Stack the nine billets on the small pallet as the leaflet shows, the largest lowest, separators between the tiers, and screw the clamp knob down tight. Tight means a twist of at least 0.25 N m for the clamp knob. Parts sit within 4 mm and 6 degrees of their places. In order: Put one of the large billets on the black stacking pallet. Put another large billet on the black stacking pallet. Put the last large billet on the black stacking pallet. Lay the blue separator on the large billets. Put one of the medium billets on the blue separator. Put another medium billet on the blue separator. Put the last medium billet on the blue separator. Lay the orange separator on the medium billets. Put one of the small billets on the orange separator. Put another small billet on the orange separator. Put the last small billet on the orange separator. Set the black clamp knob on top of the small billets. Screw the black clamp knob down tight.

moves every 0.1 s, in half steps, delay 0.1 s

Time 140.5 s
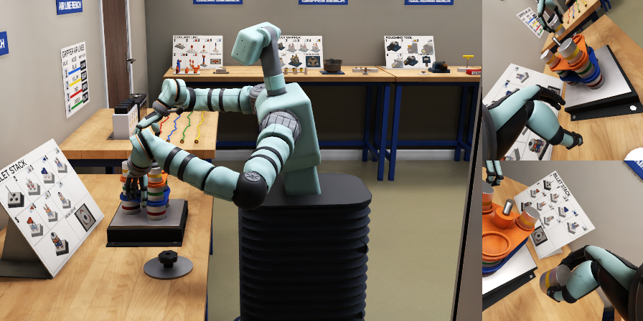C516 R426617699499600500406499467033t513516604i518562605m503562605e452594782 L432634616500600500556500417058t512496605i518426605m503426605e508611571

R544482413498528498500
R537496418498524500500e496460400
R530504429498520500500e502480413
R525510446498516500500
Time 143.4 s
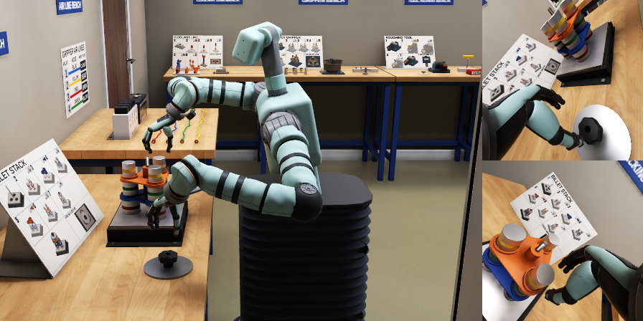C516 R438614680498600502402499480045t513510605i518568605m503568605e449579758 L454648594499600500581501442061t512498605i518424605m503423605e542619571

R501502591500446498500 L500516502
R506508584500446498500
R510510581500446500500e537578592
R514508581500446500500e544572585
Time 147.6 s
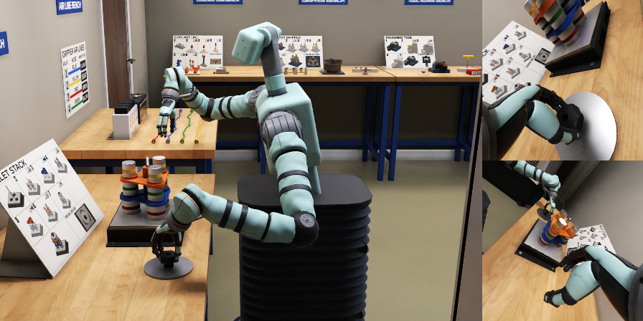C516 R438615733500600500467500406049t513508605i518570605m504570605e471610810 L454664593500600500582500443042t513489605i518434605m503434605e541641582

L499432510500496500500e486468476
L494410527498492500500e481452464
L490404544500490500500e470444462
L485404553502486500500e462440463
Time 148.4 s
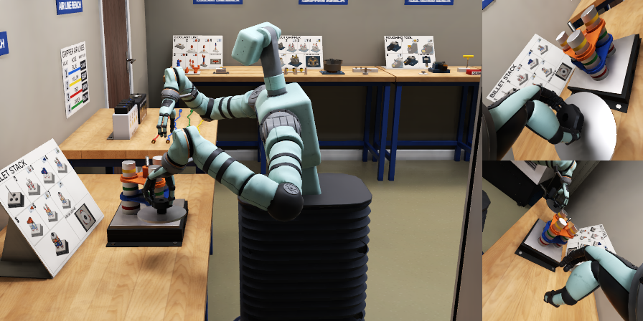C516 R438614733500600500467500406049t513508605i518570605m504570605e471610810 L448629609501600500590499457042t512489605i518434605m503434605e529618570

L469408553500474502500
L467416555500474502500
L470426557502474502500e443388512
L474436558502472502500e428434520
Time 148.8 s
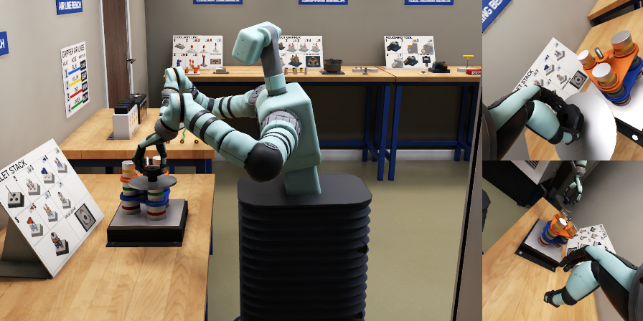C516 R438614733500600500467500406049t513508605i518570605m504570605e471610810 L440610623501600499597499477042t512489605i518434605m503434605e513586568

L477448562502472502500e409480527
L478456574502472502500e391494540
L481464592500468502500
L482468602500468502500
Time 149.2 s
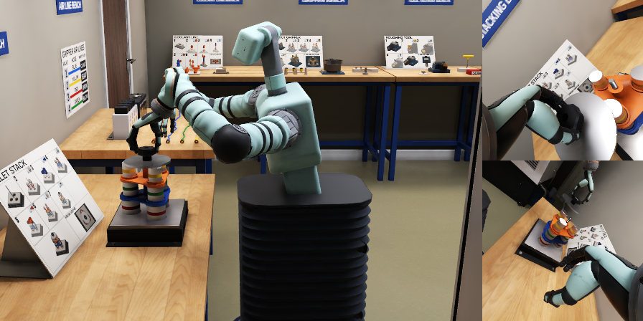C516 R438615733500600500467500406049t513508605i518570605m504570605e471610810 L435602636501600500600499498042t512489605i518434605m503434605e498583573

L486478603500470502500
L491492592501474504500
L496506573501478504500
L499516551502484502500
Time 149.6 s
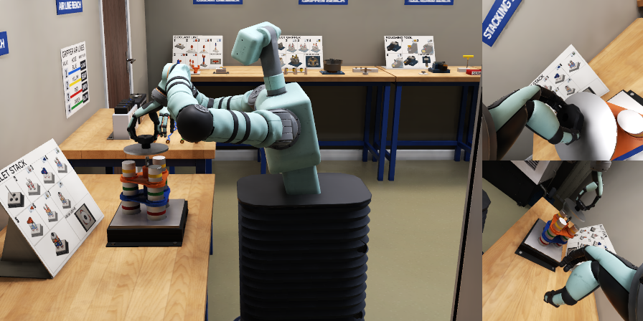C516 R438615733500600500467500406049t513508605i518570605m504570605e471610810 L431600657500600499598500519042t512489605i518434605m503434605e475574590

L499522524502492500500e475516522
L501520506e487526506
Le496514501
L504498499
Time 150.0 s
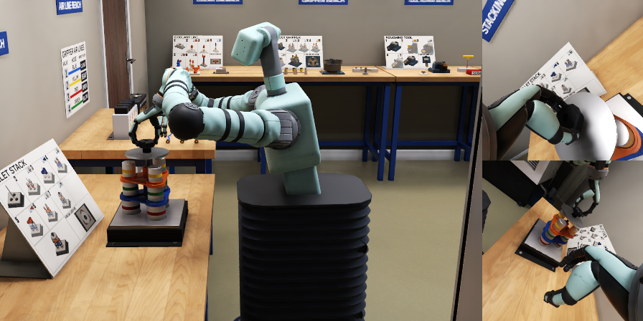C516 R438615733500600500467500406049t513508605i518570605m504570605e471610811 L431605662500600500597500525042t512489605i518434605m503434605e469574596

hold
hold
hold
L502500498502500502500
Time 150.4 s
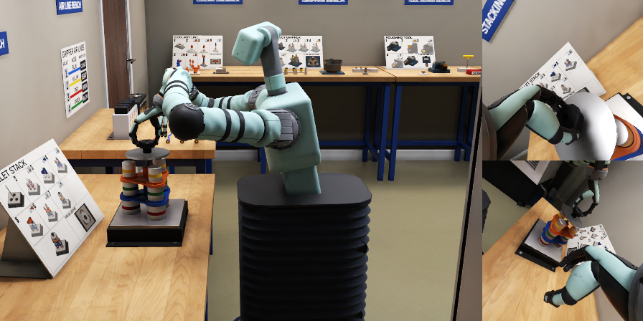C516 R438614733500600500467500406049t513508605i518570605m504570605e471610811 L431605662500600500597500525042t512489605i518434605m503434605e469574596

L503504495505500503500
L503508495
L502510498
L502512500
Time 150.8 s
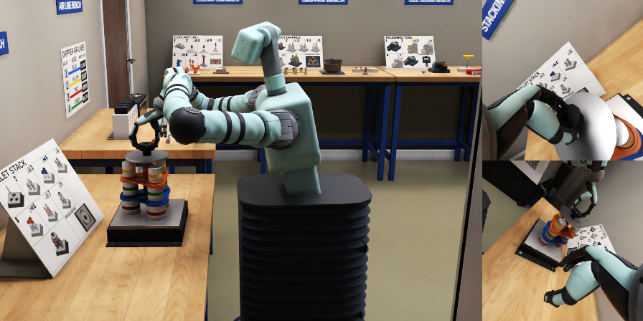C516 R438614733500600500467500406049t513508605i518570605m504570605e471610811 L431607662499600502597501525042t512489605i518434605m503434605e470576595

L502512502
hold
Lm501507499
hold
hold
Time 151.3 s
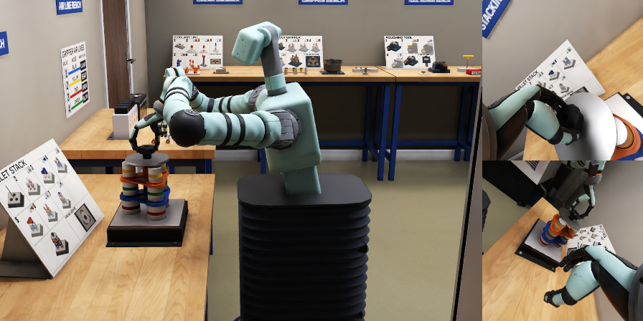C516 R438614733500600500467500406049t513508605i518570605m504570605e471610810 L431609662499600502597501525042t512489605i518434605m503435605e470578594

L502498500500526500500
L502500500500558500500
L502500500500582502500
L502500502498598502500e525598474
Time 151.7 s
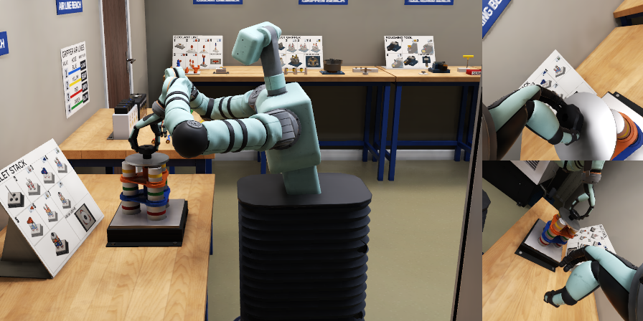C516 R438615733500600500467500406049t513508605i518570605m504570605e471610810 L431609662500600502600501496042t512489605i518434605m504434606e472584591

L502500500498604502500
L502500500500602502500e508582503
L500498500500588502500
L500500500500568502500t501483497i499510498m500506498
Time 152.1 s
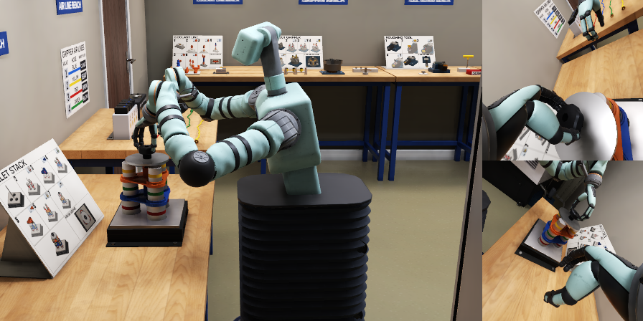C516 R438615733500600500467500406049t513508605i518570605m504570605e471610811 L431609662499600502569502428042t512489605i518434606m504434606e476603588

L500500502500538502500t500494500i500503500m500502500
Lt499500500i500499500m500499500
L502500500500502500500t499501500i500498500m500498500
Lt499501500i500498500m500497500
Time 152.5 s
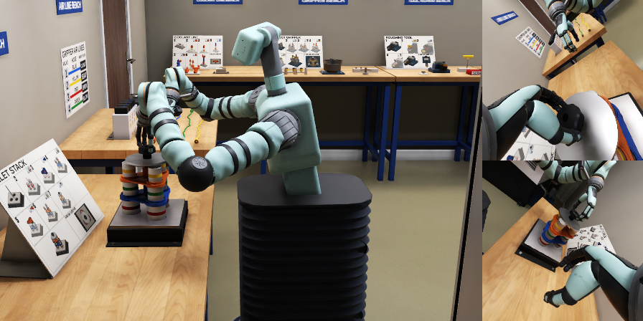C516 R438614733500600500467500406049t513508605i518570605m504570605e471610810 L431609662499600502550502413045t513491605i518433606m504434606e475607590

Lt499502500i500498500m500497500
Lt500505500i500495500m500494500
L502496500t500510500i500490500m500489500
Lt500513500i500485500m500485500
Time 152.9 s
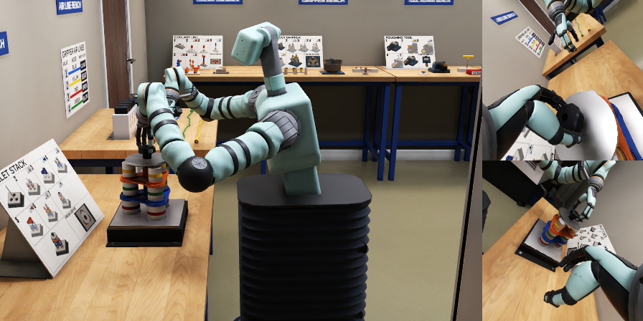C516 R438615733500600500467500406049t513508605i518570605m504570605e471610811 L431610662499600502550502413053t512495605i518429606m504429606e475607590

Lt500515499i500484499m500483500
Li500489498
Lt500505499
hold
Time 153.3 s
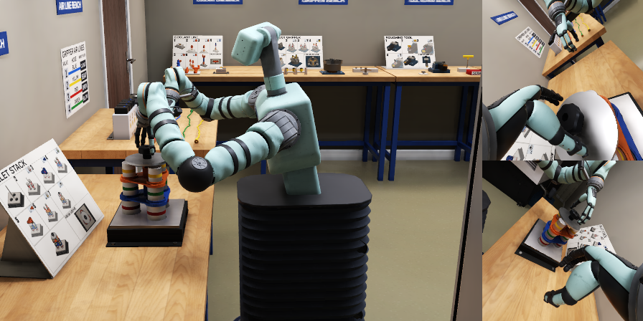C516 R438614733500600500467500406049t513508605i518570605m504570605e471610811 L431610662499600502550502413081t513509603i518412605m503411606e475607590

Li500499500
hold
hold
hold
hold
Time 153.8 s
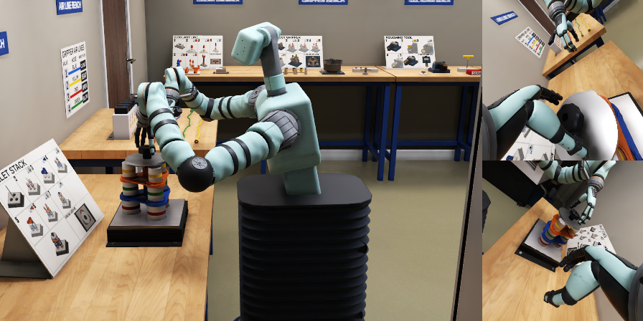C516 R438614733500600500467500406049t513508605i518570605m504570605e471610811 L431610662499600502550502413081t512511603i518411604m503410606e475607590

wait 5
L505498503502500502500
L509500507505500503500
L518504512509500505500
L525506521511500507500
L530508526513500508500e509540509
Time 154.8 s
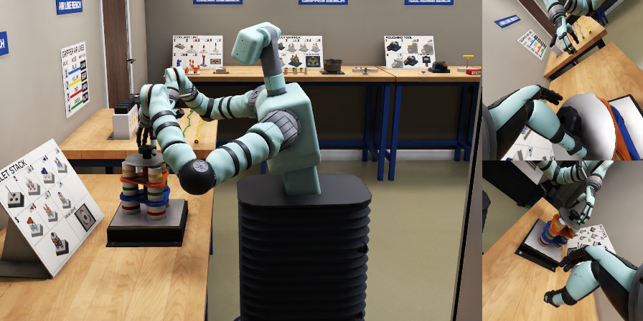C516 R438615733500600500467500406049t513508605i518570605m504570605e471610811 L433611664496600507550508413081t512510603i518411604m503410606e477611589

L530510526513500506500e510542511
L519512518
L507514507
L502508502
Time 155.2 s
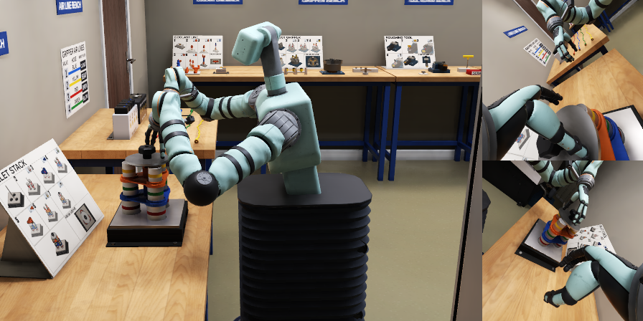C516 R438614733500600500467500406049t513508605i518570605m504570605e471610810 L438613669492599513549515414081t512510603i518411604m504410606e478617590

hold
L502504498t502499500
hold
Lt503499501
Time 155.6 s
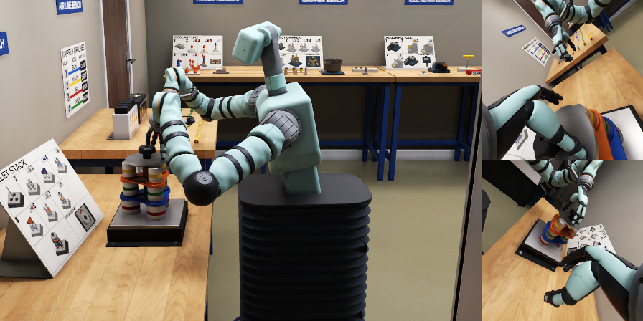C516 R438615733500600500467500406049t513508605i518570605m504570605e471610810 L438614669493599512549514414081t511511603i518411604m504410606e478617591

L494504489
L474504459t503498501
L451504440
L429504454e492516515
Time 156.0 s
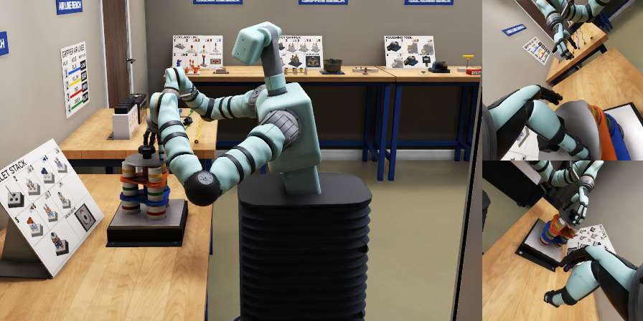C516 R438615733500600500467500406049t513508605i518570605m504570605e471610810 L435614665493599512549514414081t515512603i518411604m504410606e479617589

L415504486t499497501
L415504524t498496501
L429504555t497495501
L458502577
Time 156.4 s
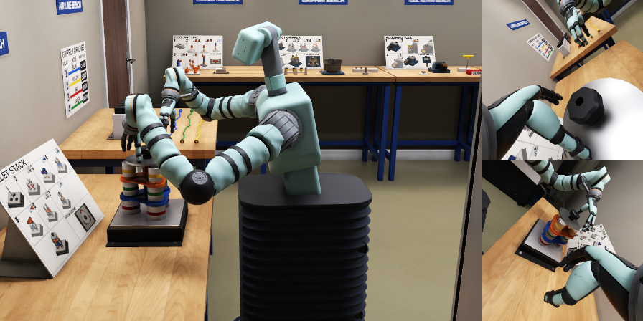C516 R438614733500600500467500406049t513508605i518570605m504570605e471610810 L418614662494599513549514414081t514514602i518411604m504410606e473616596

L492502588t499493502e466514561
L526502585t501493502
L557504571t504494502
L579504543505500503500
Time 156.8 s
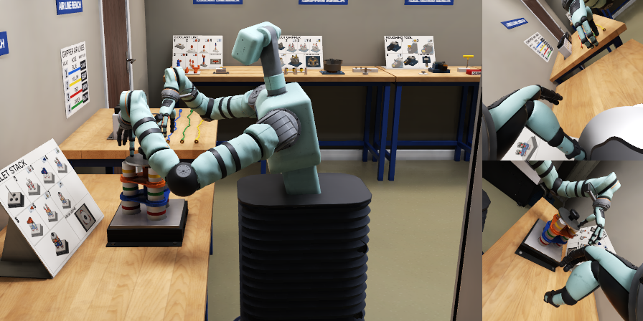C516 R438615733500600500467500406049t513508605i518570605m504570605e471610810 L416614682493599512549513414081t508510603i518411604m504410606e464616608

L590504509t506495501
L585504474t506495501e536518454
L571506445t507494501e548520443
L544506425t508496501e557516435
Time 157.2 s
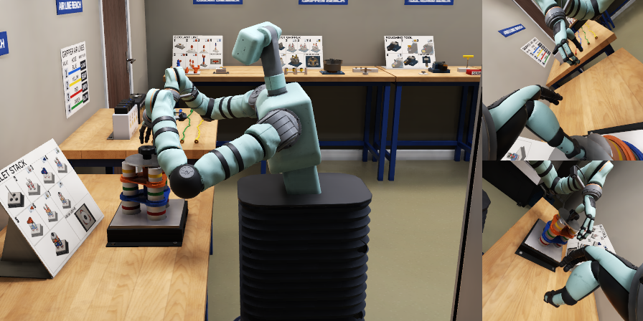C516 R438614733500600500467500406049t513508605i518570605m504570605e471610810 L432614683492599512549515414081t509508603i518411604m504410606e469617602

L514506415t509499500e560516441
L480508416t508501500e547518461
L449508428t507502500e524516486
L425508454e494512513
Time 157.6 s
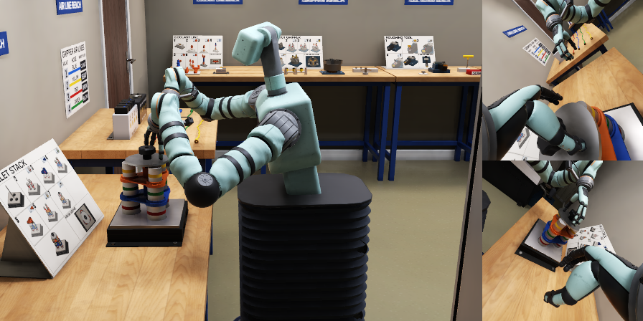C516 R438614733500600500467500406049t513508605i518570605m504570605e471610811 L435614666492599513549515414080t516503604i518411604m504410606e479618590

L411508486t500502500e469510537
L414508522t498501500e451506555
L429508553t496499500e449506566
L458506575t495497501e457508567
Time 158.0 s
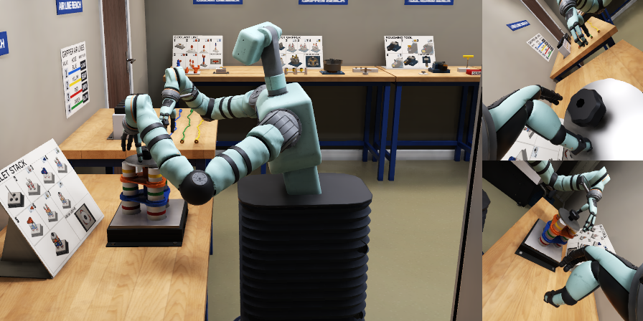C516 R438614733500600500467500406049t513508605i518570605m504570605e471610810 L418614662494599513549514414081t520508603i518411604m504410606e473617596

L490506586t494497501e468512559
L524504585t494495501e480516543
L555504571t495494501
L577504544t497494501
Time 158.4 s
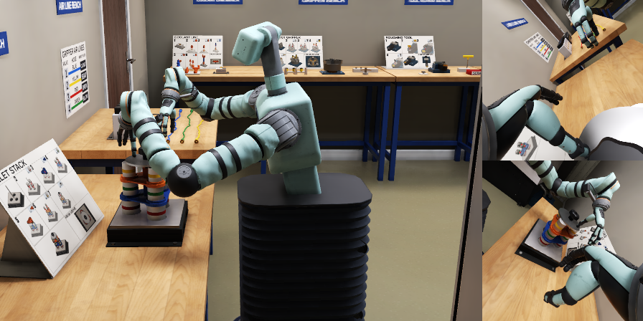C516 R438615733500600500467500406049t513508605i518570605m504570605e471610810 L415614679493599512549514414081t514511602i518411604m504410606e465617608

L589504514
L586506478e536518454
L571506447t505496501e550520442
L546506423t506498501e559518435
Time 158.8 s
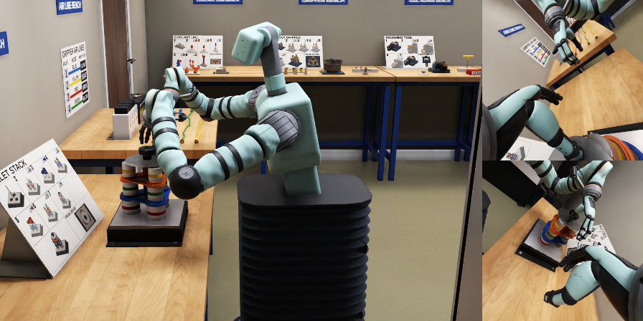C516 R438614733500600500467500406049t513508605i518570605m504570605e471610810 L432614683492599512549515414081t507507602i518411604m504410606e468617602

L514506411t508499501e560516441
L478506414t508500501e547516461
L447508429t508501501e522514487
L425508456e492512513
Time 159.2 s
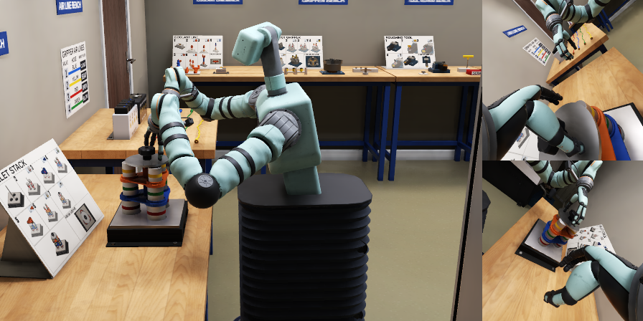C516 R438614733500600500467500406049t513508605i518570605m504570605e471610811 L435614665492599513549515414081t512504604i518411604m504410606e479618590

L413508488e469508537
L414508522t499500500e453506555
L430508550t497499499e451506566
L458506575t496498500e455508567
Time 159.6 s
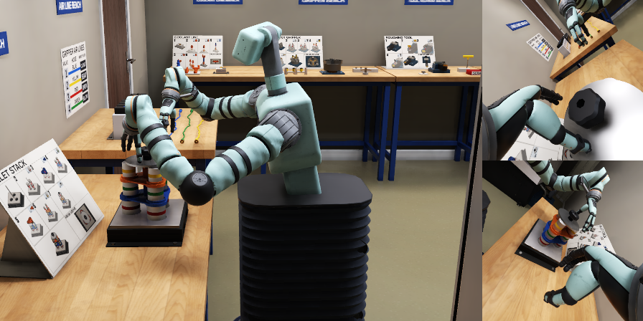C516 R438615733500600500467500406049t513508605i518570605m504570605e471610810 L416614664494599513549514414081t519509603i518411604m504410606e470617600

L488506587t496497500e466512559
L524506585t497496501e480516543
L555504571t497495501e495518523
L577504544t498495501e510518499
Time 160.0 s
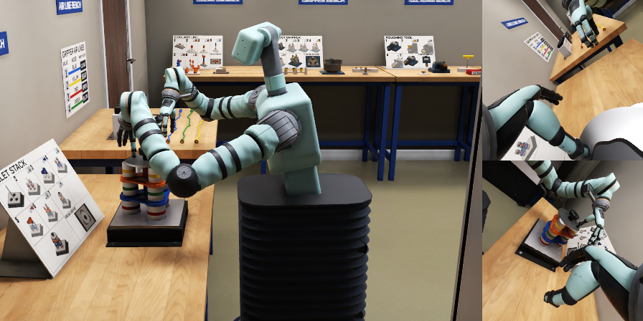C516 R438614733500600500467500406049t513508605i518570605m504570605e471610810 L415615680493599512549514414081t514510602i518411604m504410606e465617608

L589504512t499494501e523518475
L585506476e536516452
L571506447t504496501e550514438
L546506425t506498501e559516435
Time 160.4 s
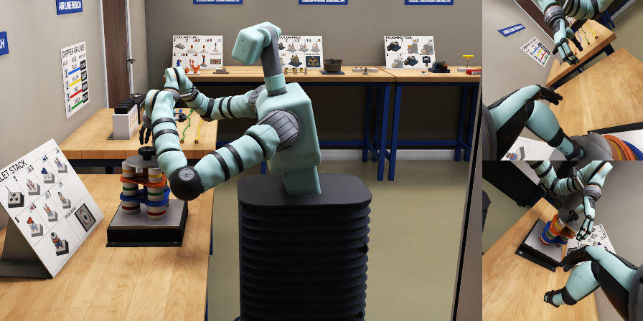C516 R438614733500600500467500406049t513508605i518570605m504570605e471610811 L434615681492599512549515414081t508507603i518411604m504410606e471618599

L514506413t507499501e561518443
L478506414t507500501e547516461
L447508429e524514484
L425508454t503501500e492512513
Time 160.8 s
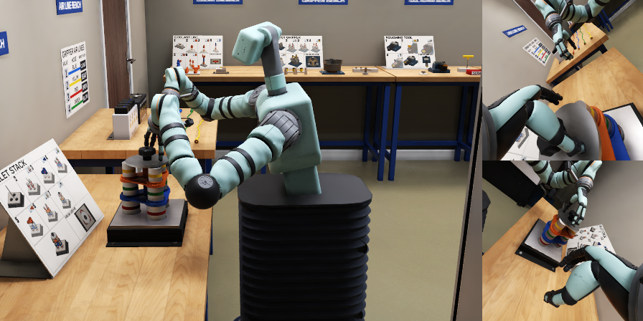C516 R438614733500600500467500406049t513508605i518570605m504570605e471610811 L435615666492599513549515414081t514505604i518411604m504410606e479619590

L413508486e467508537
L414506522t499499500e453506555
L431506552t497498500
L458506577t496498500
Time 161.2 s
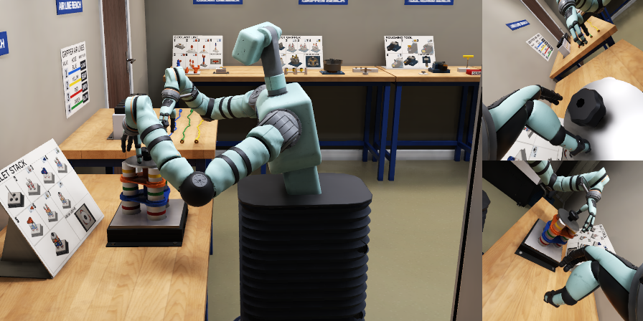C516 R438614733500600500467500406049t513508605i518570605m504570605e471610810 L418615662494599513549514414081t518507603i518411604m504410606e473618597

L488506587t495498500
L524506583e482518545
L554506569t495497501e496522527
L577506544t497496501e510520499
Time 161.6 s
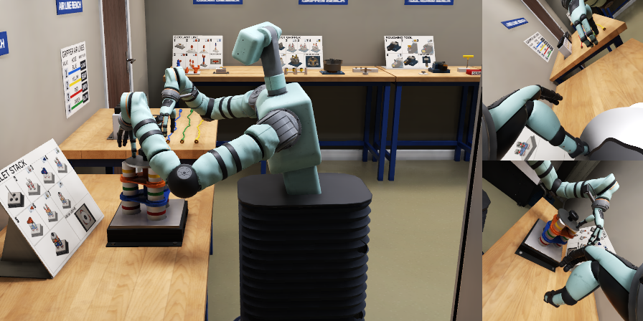C516 R438614733500600500467500406049t513508605i518570605m504570605e471610810 L415615680493599512549514414081t514509603i518411604m504410606e465618608

L589504514e521518475
L585504476e536516452
L571506445t505496501e550516438
L546506423t506497501e559516435
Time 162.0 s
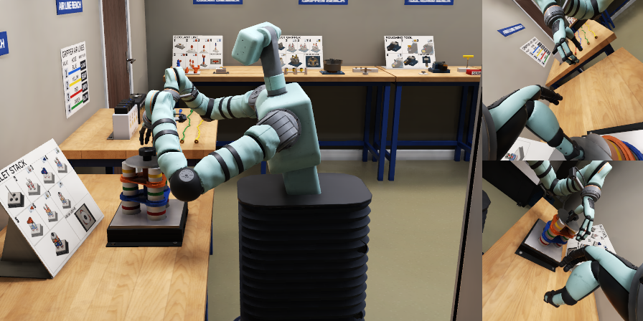C516 R438615733500600500467500406049t513508605i518570605m504570605e471610810 L432615683492599512549515414081t508508603i518411604m504410606e469619603

L514506413t507498501e560516441
L478506414t507500501e545514461
L447508429t506502500e522514485
L423508452e494510513
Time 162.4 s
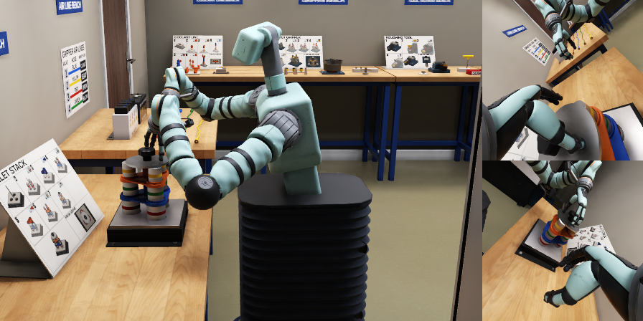C516 R438614733500600500467500406049t513508605i518570605m504570605e471610811 L436615666492599513549515414078t517501604i518411604m504410606e479620591

L411508482t494504499e469508537
L414508520t493501500e453504555
L429504540t492498501e454502559
L462494530t491496501
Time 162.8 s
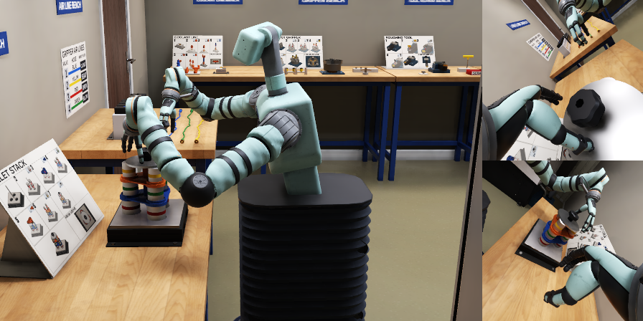C516 R438614733500600500467500406049t513508605i518570605m504570605e471610810 L416615663494599513549514414081t521510602i518411604m504410606e471618600

L489486510t490495501
L502486500t494499500
Lt499503500
Lt502505500
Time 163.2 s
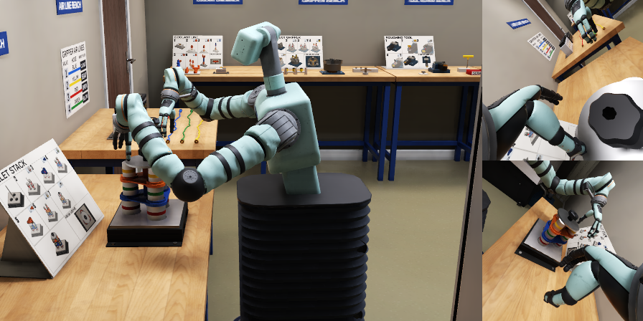C516 R438615733500600500467500406049t513508605i518570605m504570605e471610810 L413614666493599513549515414081t511506603i518411604m504410606e470618601

hold
Lt501500500m500501499
L511494492498500498500t500490501i500506501m500506499
L528490482493500497500t500487501i500511501m500511500
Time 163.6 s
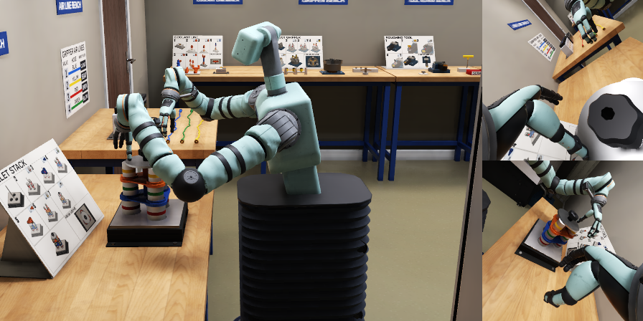C516 R438614733500600500467500406049t513508605i518570605m504570605e471610811 L413614666492599514549516414081t513511603i518411604m504411606e470618601

L539486474491500495500t500490501i500510501m500506500
L540486472491500495500t500492503i500506502
L544488484491500495500t500504499i500501500m500502500
L551494501489500493500t500504498i500502499m500505500
